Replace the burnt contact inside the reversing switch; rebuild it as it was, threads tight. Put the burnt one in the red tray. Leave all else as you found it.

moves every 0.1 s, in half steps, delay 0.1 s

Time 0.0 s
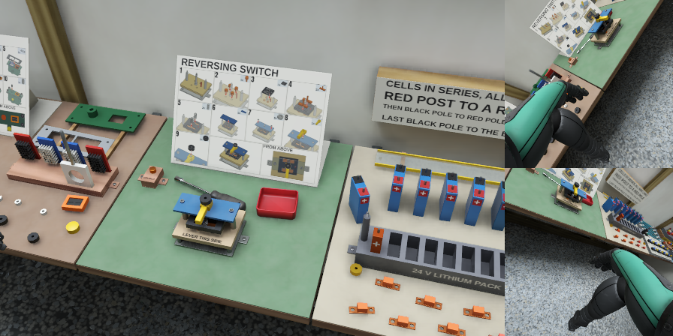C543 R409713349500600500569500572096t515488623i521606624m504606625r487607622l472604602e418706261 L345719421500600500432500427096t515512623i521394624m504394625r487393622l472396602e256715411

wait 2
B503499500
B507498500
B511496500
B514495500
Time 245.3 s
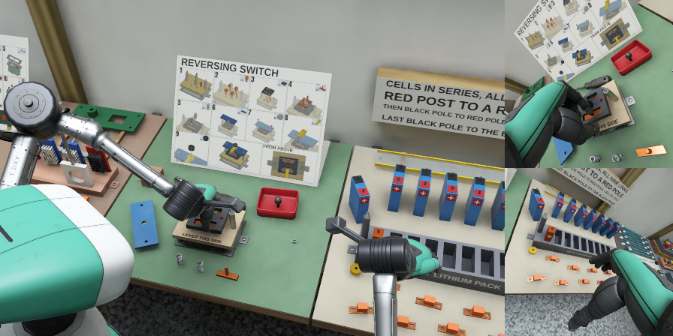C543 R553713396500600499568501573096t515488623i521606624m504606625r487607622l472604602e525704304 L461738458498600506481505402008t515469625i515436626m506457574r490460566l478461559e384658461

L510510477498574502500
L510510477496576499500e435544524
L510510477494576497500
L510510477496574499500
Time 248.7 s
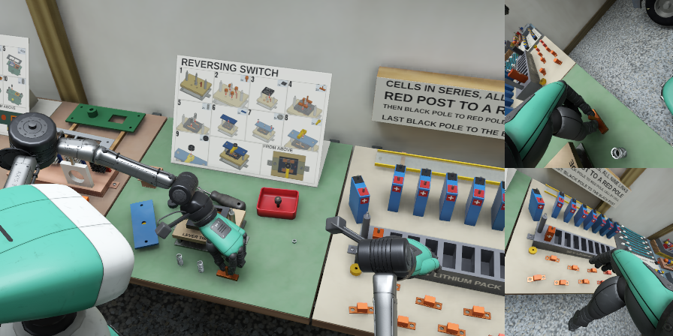C543 R553713396500600499568501573096t515488623i521606624m504606625r487607622l472604602e525704304 L470758441500600500416500554000t515464625i516444627m506457574r490460566l478461559e373685471

L500498500500498500500t501490497i502509496m500500497r500500497l501500497
Lt501489497
Lm500500497r500500497
Li501509497m500500497r500500497l501499497
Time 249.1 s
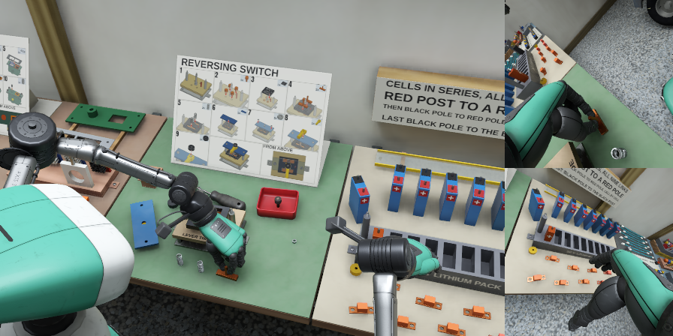C543 R553713396500600499568501573096t515488623i521606624m504606625r487607622l472604602e525704304 L470758441500600500415500553000t515464624i517446626m506457572r490460564l479461558e373684471

Lt501491497m500500497
L500484500m500500497r500500497
L498466502m500500497r500499497l500500498
L497442508e487476496
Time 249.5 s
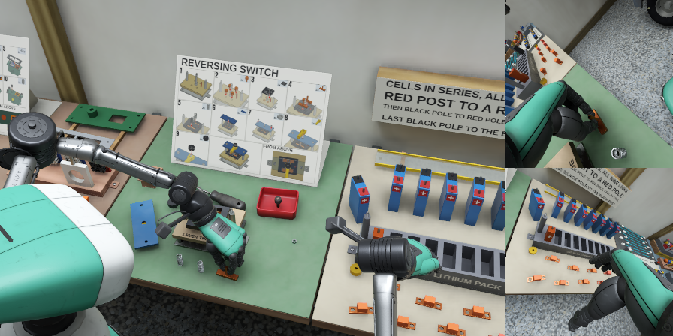C543 R553713396500600499568501573096t515488623i521606624m504606625r487607622l472604602e525704304 L470757441500600500415500553000t515463624i516445626m506456568r490460560l479460554e372684471

L495424519m500500497r500499498l500499498
L490416539500498500500
L482418558500494500500
L478426573500492500500m500499498r500499498l500499499
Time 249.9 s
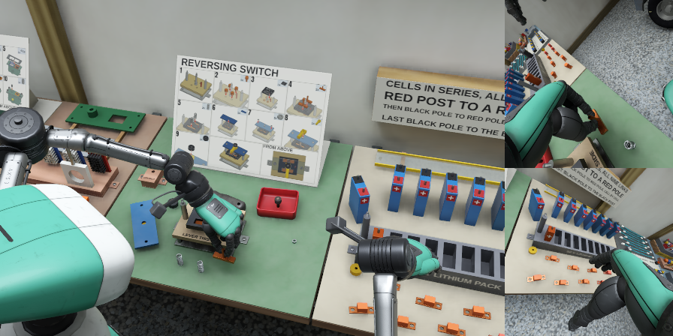C543 R553713396500600499568501573096t515488623i521606624m504606625r487607622l472604602e525704304 L469743445500600500415500553000t515463624i516445626m506456565r490459558l479459552e368680470

L477434579500490500500e469490493
L476440583500490500500e473490494
L478446586500488500500e481492495
L476472585500490500500e488502498
